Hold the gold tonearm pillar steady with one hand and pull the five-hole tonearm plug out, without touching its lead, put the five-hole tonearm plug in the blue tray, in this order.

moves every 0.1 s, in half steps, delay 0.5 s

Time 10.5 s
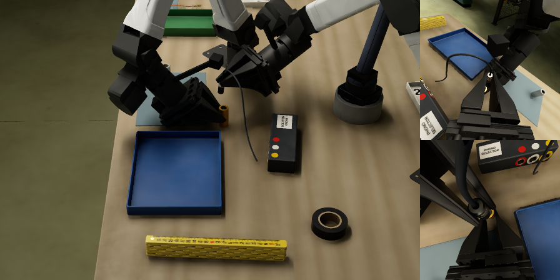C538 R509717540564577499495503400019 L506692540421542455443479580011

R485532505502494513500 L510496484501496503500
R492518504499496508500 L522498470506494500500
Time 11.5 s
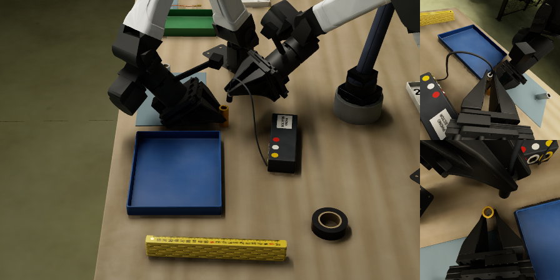C538 R509717540564577499495502400019 L511692531425549456439473575011

R504502536 L472502460535482491500
R504508525499500497500 L474506465535482491500
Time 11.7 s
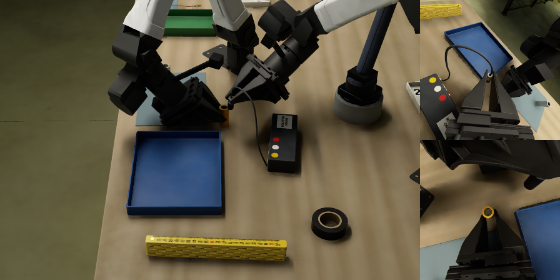C538 R509717540564577499495502400019 L511693524428556459435466568011

R502510511 L474512471535482491500
R502506505 L477518477535482491500
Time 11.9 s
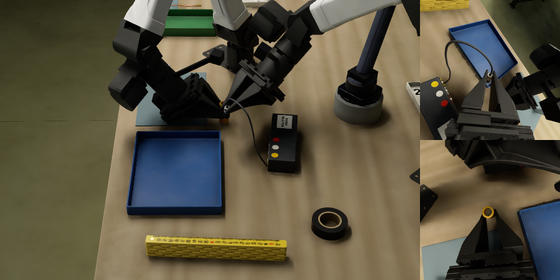C538 R509715544563577499495502400019 L507694517434566463428461558011

R503504503 L477520481535480491500
L480520484533480491500
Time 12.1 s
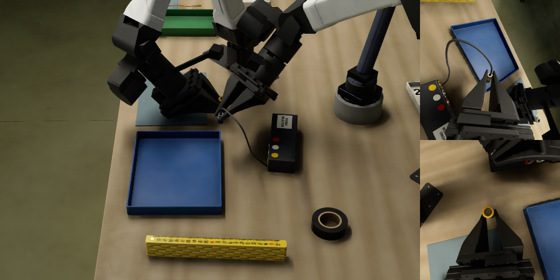C538 R508716548564577499495502400019 L504694512438572468424456548011

L479520488533480491500
L480520491534480489500
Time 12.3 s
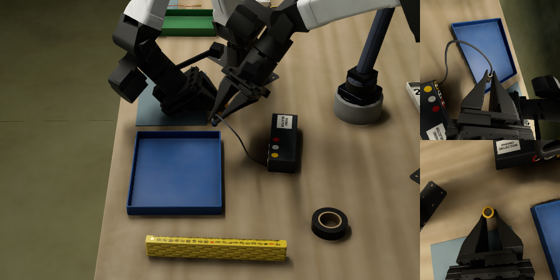C538 R508717549564577499496502400019 L502694510441575472421453541011

L481520493534478489500
L482520496534478489500
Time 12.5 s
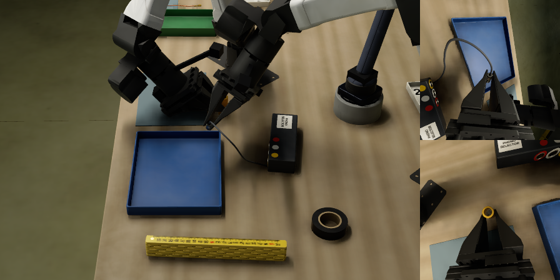C538 R508717550564577498495501400019 L499696507445581480417451527011

L484522496534478489500
L484524496532478488500
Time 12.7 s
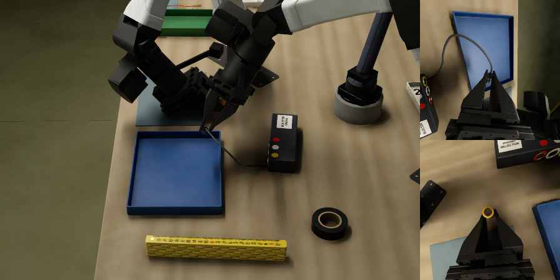C538 R508717550564577498495501400019 L497698506448584486415451516011

L484526496532478488500
L486528497532478488500
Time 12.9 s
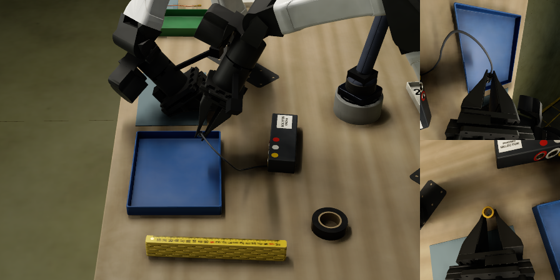C538 R508717550564577498495501400019 L496699505451587491413452507011

L487532495530480488500
L489536496528482489500
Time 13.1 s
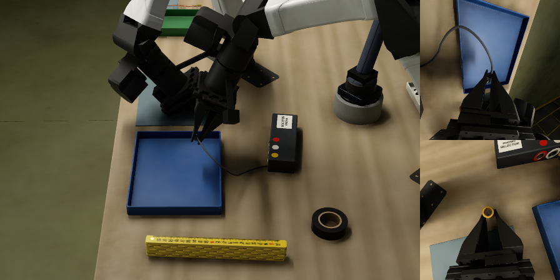C538 R509717550564577498495501400019 L494701505454589498411454495011

L492544497520486492500
L496550499511490493500
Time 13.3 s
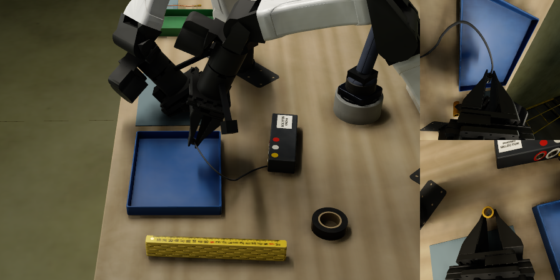C538 R509717550564577498495501400019 L492704505458591507410460481011

L499546497
L503538499
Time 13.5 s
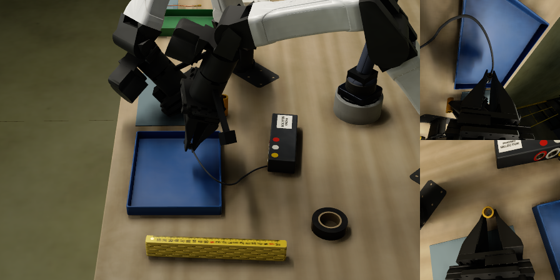C538 R509717550564577498495501400019 L490706504461591514411466470011

L504524499
hold
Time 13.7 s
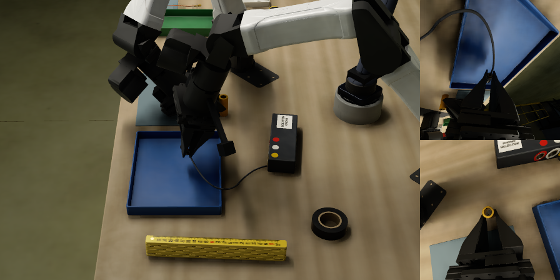C538 R509717550564577498495501400019 L489709504462591519412471464011

hold
R501504503501500498517 L503512499501500498516
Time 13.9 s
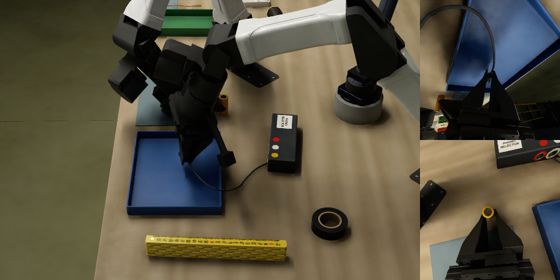C538 R509717550564577498495501400019 L488714504463590522412474459011

hold
hold
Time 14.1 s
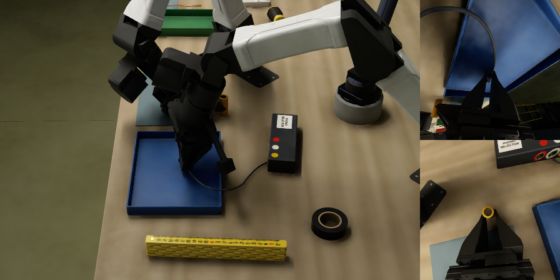C538 R509717550564577498495501400019 L489717504463591522412474459011

hold
R499502502 L513514498500500494504
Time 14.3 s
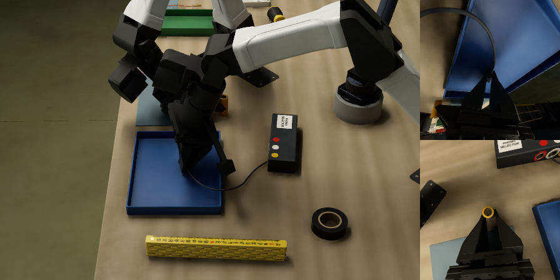C538 R509717550564577498495501400019 L489717504463590522413474459011

R489494502 L516498502
R476482502500500500504 L521480508500500494509
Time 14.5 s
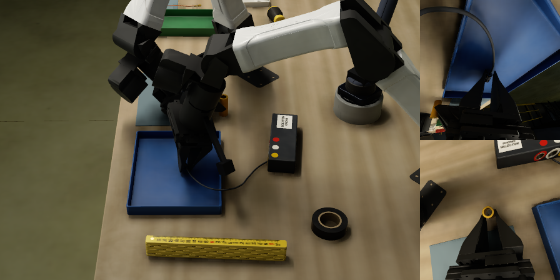C538 R508717550564577498495502400028 L487716504462590522413473459026

R461458501499504502500 L526452511
R455436501500508500507 L529428519503500499507
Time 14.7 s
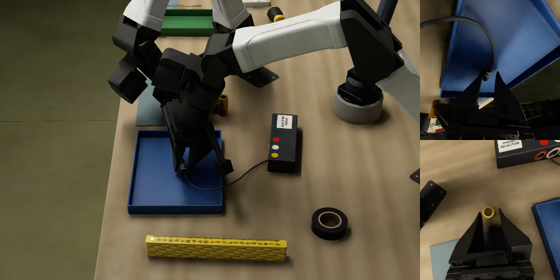C538 R509717550564577498495502400036 L487716504461590522413472459027

R463422502500510500500 L533416521
R478420503500512500503 L532422518501500503503
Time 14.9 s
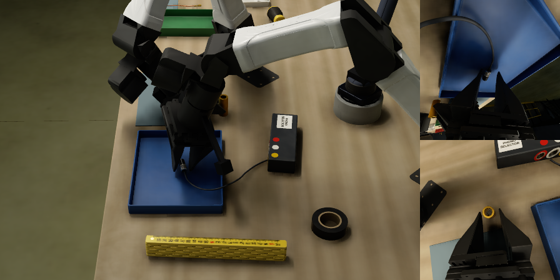C538 R508717550564577498495502400036 L487716504461590522413472459031

R490436503500510500500 L528442512
R495456502500508500500 L519462507
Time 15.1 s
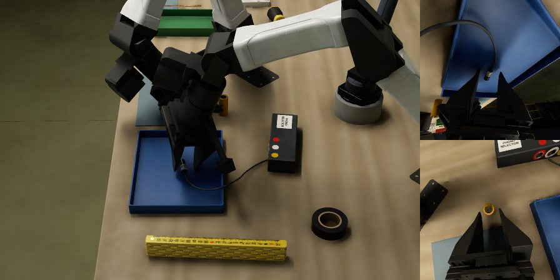C538 R506716550564577498495502400040 L489715504463590521413474459040

R497478501 L509480503
R498490499 L504490501
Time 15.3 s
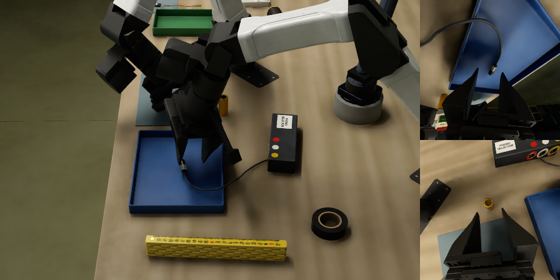C538 R501708550564576496491502400047 L493708506465591522412476459047

hold
hold
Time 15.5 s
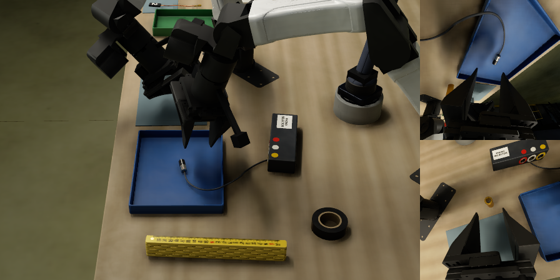C538 R499700550564577493487502401050 L496700508464591522412475459050

hold
hold
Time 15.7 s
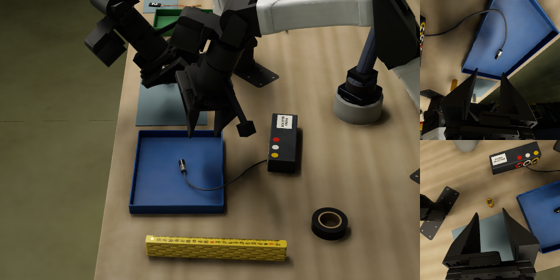C538 R499697551564576492485503401050 L498698509464591522412475459050

hold
hold
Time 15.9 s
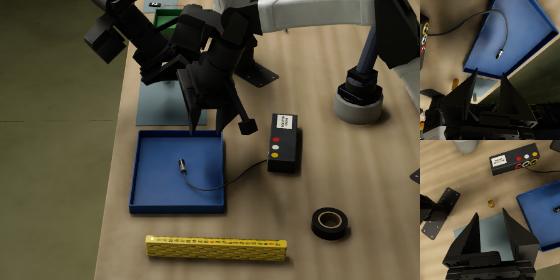C538 R499697551564576492485503401050 L498698509465591522412476459050

hold
hold
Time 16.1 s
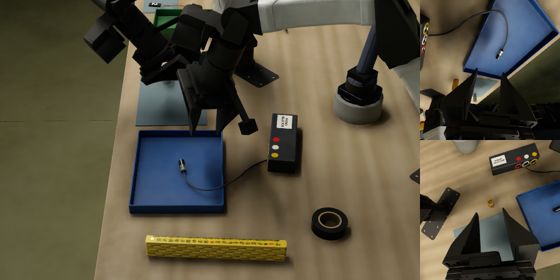C538 R499697551564576492485502401050 L498698509465591522412476459050

hold
hold
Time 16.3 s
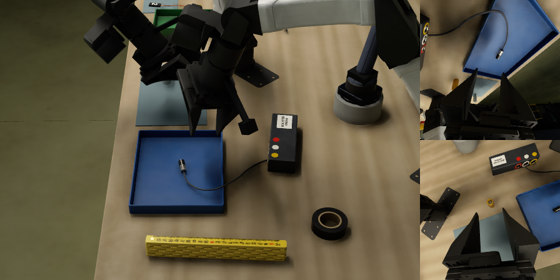C538 R499697551564576492485502401050 L498698509465591522412476459050

hold
hold
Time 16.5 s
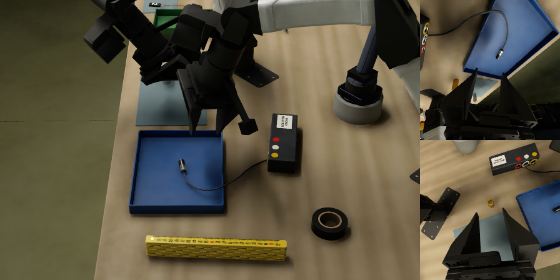C538 R499697551564576492485502401050 L498698509465591522412476459050

done
